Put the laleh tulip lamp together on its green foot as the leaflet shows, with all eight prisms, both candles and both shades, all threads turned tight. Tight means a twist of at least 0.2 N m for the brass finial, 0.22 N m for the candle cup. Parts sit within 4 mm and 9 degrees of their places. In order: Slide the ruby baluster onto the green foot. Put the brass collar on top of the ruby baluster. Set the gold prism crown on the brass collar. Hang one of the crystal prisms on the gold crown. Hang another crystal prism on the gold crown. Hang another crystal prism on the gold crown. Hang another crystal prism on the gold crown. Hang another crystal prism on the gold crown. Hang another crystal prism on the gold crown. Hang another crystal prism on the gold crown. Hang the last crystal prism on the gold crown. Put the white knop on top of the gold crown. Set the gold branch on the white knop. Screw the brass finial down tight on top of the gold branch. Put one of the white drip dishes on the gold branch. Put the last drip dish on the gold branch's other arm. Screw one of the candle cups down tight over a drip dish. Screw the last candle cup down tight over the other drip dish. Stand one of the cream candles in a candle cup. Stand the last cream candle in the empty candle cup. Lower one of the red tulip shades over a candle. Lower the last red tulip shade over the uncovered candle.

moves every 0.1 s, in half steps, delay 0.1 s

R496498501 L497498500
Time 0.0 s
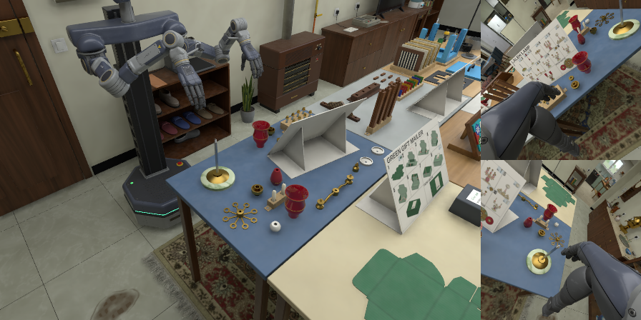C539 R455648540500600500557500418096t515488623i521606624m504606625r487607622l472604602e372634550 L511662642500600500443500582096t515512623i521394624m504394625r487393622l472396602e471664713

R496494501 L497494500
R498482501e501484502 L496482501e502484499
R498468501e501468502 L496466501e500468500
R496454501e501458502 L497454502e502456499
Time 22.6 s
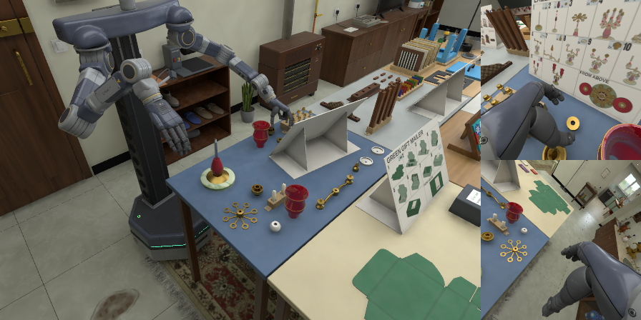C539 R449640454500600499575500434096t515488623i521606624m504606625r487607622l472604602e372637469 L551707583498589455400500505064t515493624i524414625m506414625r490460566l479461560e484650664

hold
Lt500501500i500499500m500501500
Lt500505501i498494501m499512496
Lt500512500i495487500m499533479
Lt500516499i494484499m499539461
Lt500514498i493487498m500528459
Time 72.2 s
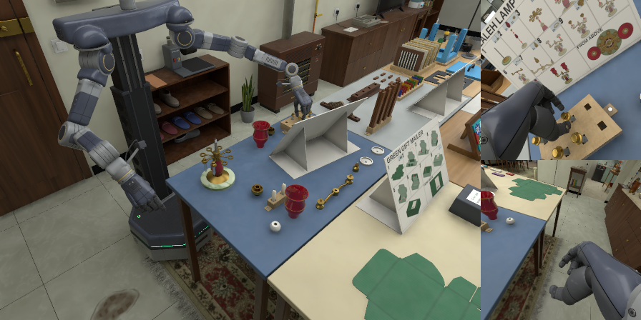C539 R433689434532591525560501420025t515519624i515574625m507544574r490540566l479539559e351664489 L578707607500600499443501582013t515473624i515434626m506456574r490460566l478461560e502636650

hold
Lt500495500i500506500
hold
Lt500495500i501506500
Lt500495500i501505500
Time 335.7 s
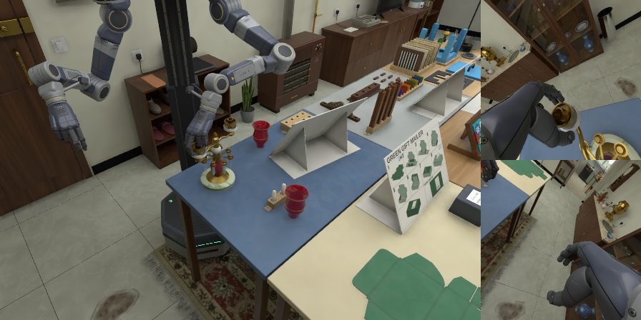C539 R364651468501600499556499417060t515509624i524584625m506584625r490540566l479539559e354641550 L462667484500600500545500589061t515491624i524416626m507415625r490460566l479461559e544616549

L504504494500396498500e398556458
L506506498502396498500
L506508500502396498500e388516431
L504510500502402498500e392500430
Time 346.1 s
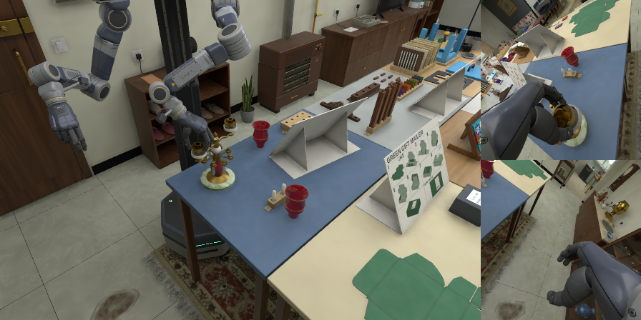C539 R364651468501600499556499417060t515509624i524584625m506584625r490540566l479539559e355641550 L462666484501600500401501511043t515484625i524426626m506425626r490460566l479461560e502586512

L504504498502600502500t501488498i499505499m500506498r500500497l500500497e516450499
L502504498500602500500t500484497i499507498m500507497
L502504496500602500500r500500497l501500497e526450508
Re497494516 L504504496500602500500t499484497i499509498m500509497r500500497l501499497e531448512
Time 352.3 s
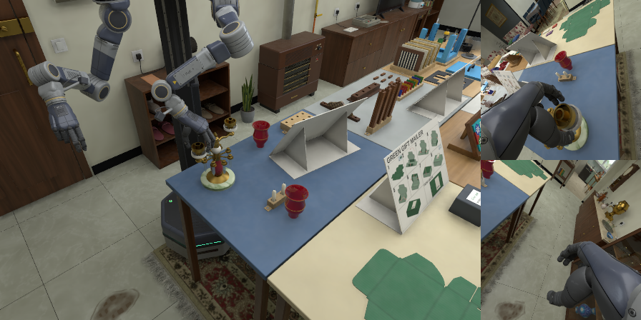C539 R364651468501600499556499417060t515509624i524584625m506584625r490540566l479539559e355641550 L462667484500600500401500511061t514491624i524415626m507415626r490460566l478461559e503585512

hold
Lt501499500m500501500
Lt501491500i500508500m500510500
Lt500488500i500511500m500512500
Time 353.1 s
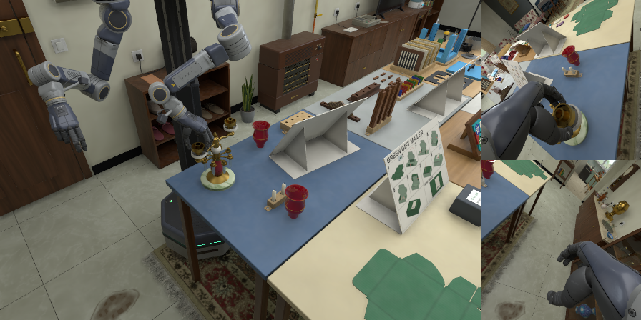C539 R364651468501600499556499417060t515509624i524584625m506584625r490540566l479539559e355641550 L462667484500600500400500504044t515484625i524425626m507425626r490460566l478461559e502586512

L502504496500600502500t501484498i499506499m500506498r500500497l501500497e514450499
L502504496500602500500t501483497i499507499m500507498
L502504496500602500500t500483497i499508499m500509498r500500497e524446505
Re495498512 L502504496500600500500i499509498r500500497l500500498
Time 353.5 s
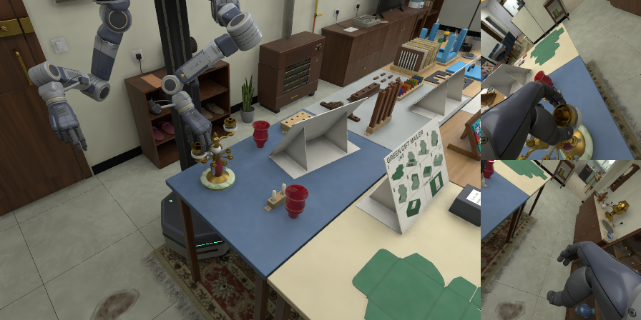C539 R364651468501600499556499417060t515509624i524584625m506584625r490540566l479539559e355641550 L462667484500600500428500569042t516483625i524426626m506426626r490460563l479461557e512577513

L504504498500600502500l501499498e545464519
L504504498502602502500r500500497l501499498e562482530
L504504496502598502500r500500497l500499498e558486531
L502504496500594502500e527464520
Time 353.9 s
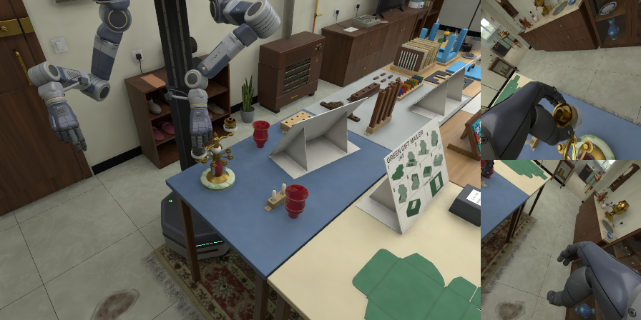C539 R364651468501600499556499417060t515509624i524584625m506584625r490540566l479539559e355641550 L462667484501600501497499600042t516483624i524426626m506426626r490460560l479460554e527570520

L502504496500596502500t499485497r500499497l500500498e484432501
L502504496500598502500
L502504496500588502500
L502504494500572502500r499499499l500499499e441450483
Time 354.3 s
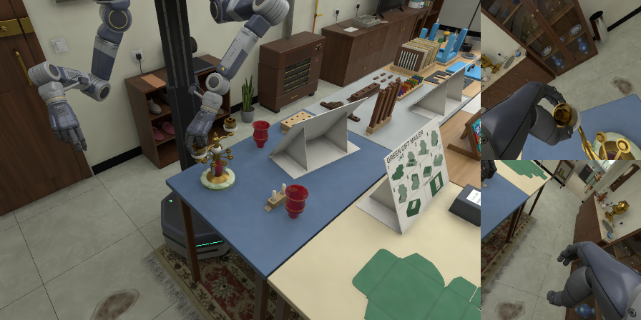C539 R364651468501600499556499417060t515509624i524584625m506584625r490540566l479539559e355641550 L462667484501600500566500575042t515482624i524425625m506425626r491459557l479460552e530560523

L502504494502562502500e459480486
L504504494502570500500e473494488
L502504496500586500500m500510497r500498499e477514485
L502504496500598500500e481536483
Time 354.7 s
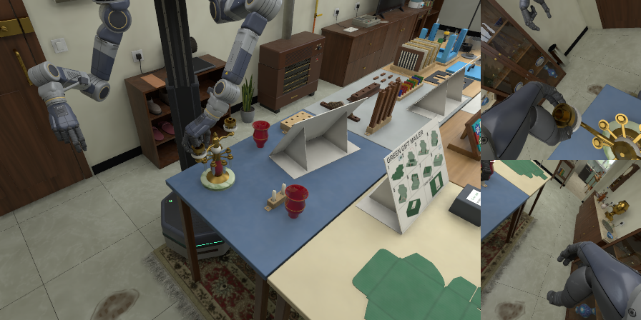C539 R364651468501600499556499417060t515509624i524584625m506584625r490540566l479539559e355641550 L462667484500600500596500530042t515482624i524426625m506425626r490458556l478459551e526559521

L502504494502602500500e477556481
L502504494502604500500e459564476
L504504494500602498500
Re493500514 L504504494500602498500e410528467
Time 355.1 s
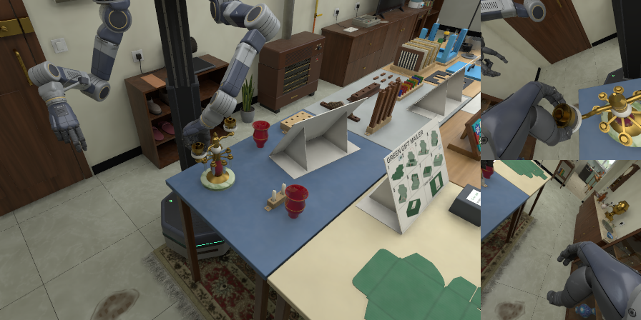C539 R364651468501600499556499417060t515509624i524584625m506584625r490540566l479539559e355641550 L462667484499600500589501455042t514483624i524426625m506426626r490457556l478459551e523576518

L504504492500602498500
L504504492502578500500
L504504494502536500500
hold
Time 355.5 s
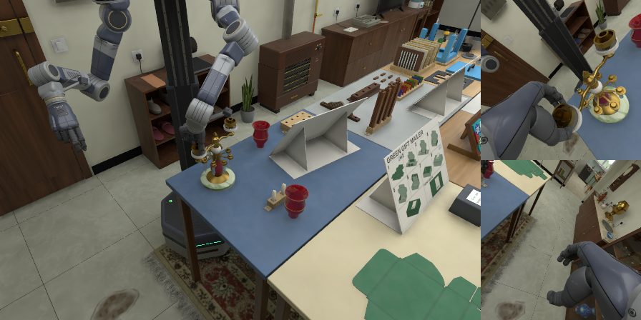C539 R364651468501600499556499417060t515509624i524584625m506584625r490540566l479539559e355641550 L462667484500600500538500408042t514483624i524426625m506426626r490457556l478459551e506583512

L504504494500502500500
hold
hold
L502504494500498498500t501492499i500504500m500505499
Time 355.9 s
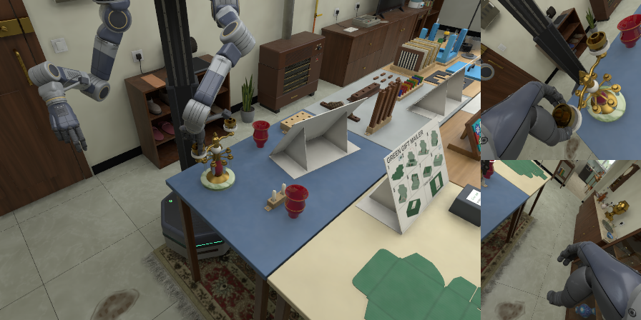C539 R364651468501600499556499417060t515509624i524584625m506584625r490540566l479539559e355641550 L462667484499600500534501406042t514483624i524426625m506426626r490457556l478459551e505584512

Lt500499500i500500501m500501500
L502504492500498500500t500501500i500498500m500498500
L504504492500490500500t500503500i500497500m500497500
L502506494500456500500t500504500i500497499m500497500
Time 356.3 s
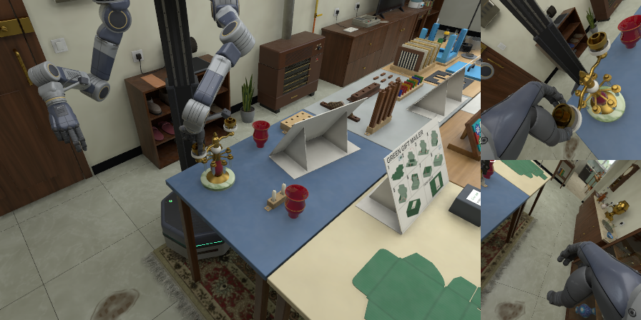C539 R364651468501600499556499417060t515509624i524584625m506584625r490540566l479539559e355641550 L462667484500600500535500406045t514484624i524425626m506424626r490457556l478459551e505583512

L502506494500418500500t501508500i500492500m500492500r500501502l500501502
L502504494500400502500t501505500r500504503l501503503
L502502496500396502500m500495499r500501505l500502505
L502502498500396502500r500501503l500501503
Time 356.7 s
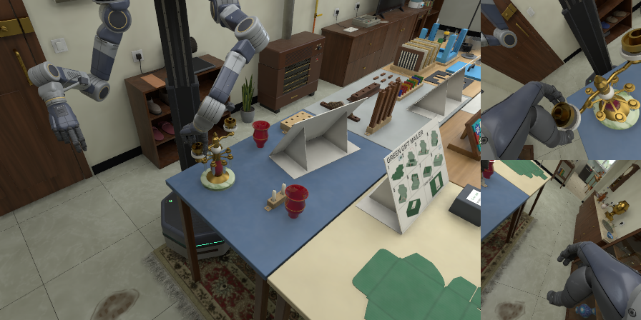C539 R364651468501600499556499417060t515509624i524584625m506584625r490540566l479539559e355641550 L462667483501600500577499436058t514490624i524417626m506417626r490458557l478460553e520581516

L500502498500396502500r500499505l500500502
L500502496500396502500l501500502
L502504496500400502500r500499503
L502504496500418502500r500500502
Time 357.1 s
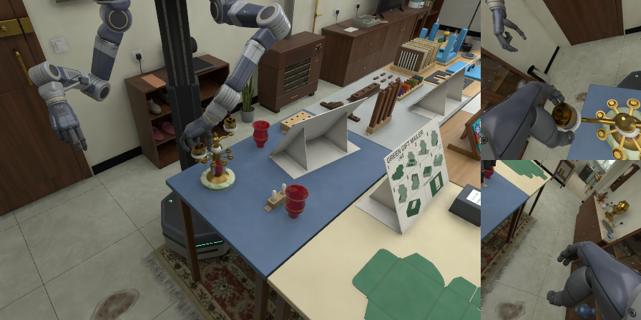C539 R364651468501600499556499417060t515509624i524584625m506584625r490540566l479539559e355641550 L462667484501600500600499509060t514491624i524416626m506416625r490459563l478461556e535573524

L504504496500438500500l500500502
L502504496500448500500
L502502494498452502500r500501501
L502502494498460500500l500500501e425438478
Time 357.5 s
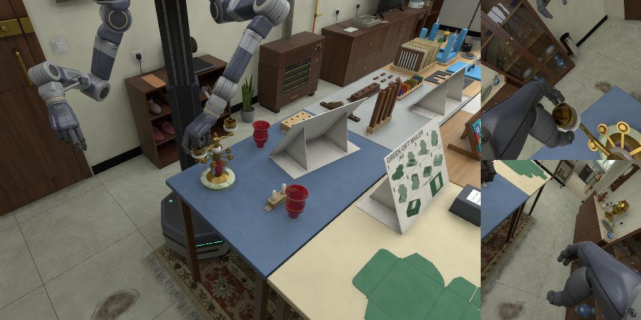C539 R364651468501600499556499417060t515509624i524584625m506584625r490540566l479539559e355641550 L462667484500600501584499555060t514491624i524416626m506416625r490459565l479461558e531561523

L504504496500468498500r500501501
L508508500502470498500
L504506498502472500500e445470485
L500504496500472500500
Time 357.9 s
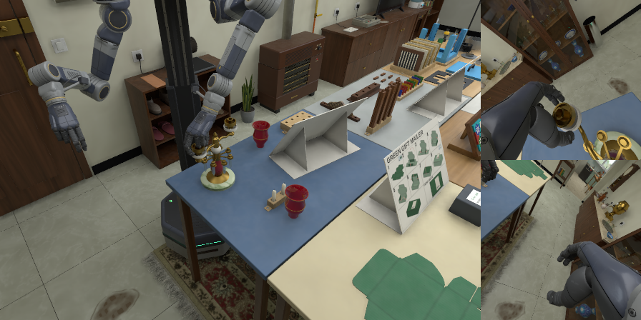C539 R364651468501600499556499417060t515509624i524584625m506584625r490540566l479539559e355641550 L462667484500600500562500579060t514491624i524416626m506415625r490460566l478461559e525556521

L500504498500472500500e449478485
L502504498500470500500e459484488
L500506496500448500500e469508484
L500504494500418500500e483550481
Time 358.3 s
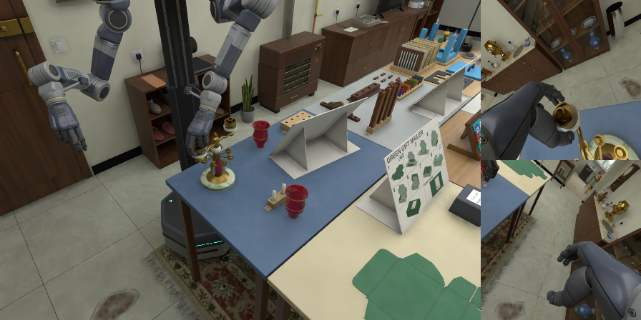C539 R364651468501600499556499417060t515509624i524584625m506584625r490540566l479539559e355641550 L462667484500600500543500590060t514491624i524416626m506415625r490460566l478461560e522556520

L502504498500402500500e483580477
L506506500502398500500
L504504498502398500500
L500504496500398500500e410546467
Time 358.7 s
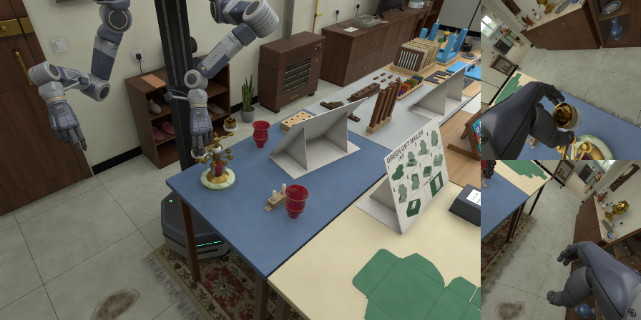C539 R364651468501600499556499417060t515509624i524584625m506584625r490540566l479539559e355641550 L462667484500600500475500597060t514491624i524416626m506415625r490460566l478461560e522571517

L500504496500396498500e402538470
L500504494500396498500
L500504496500396500500e415538485
L502504496500400500500e420522489
